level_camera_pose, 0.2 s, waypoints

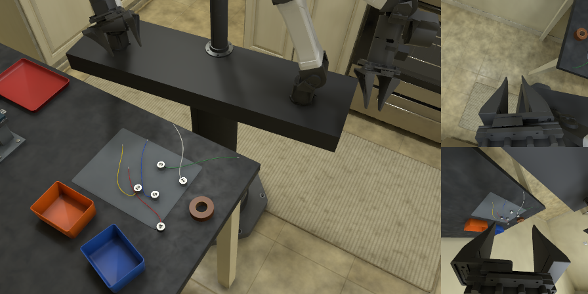R -249 671 849, 32 78 -54, 95 -26 20, 75. L 349 673 643, -17 83 -54, -98 -12 13, 29. Camera 876, 0 79 61, 100 0 0
R438668462532578446595474520075 L587668411483583446402488513029

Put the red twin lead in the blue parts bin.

L584669410483584448403495523020
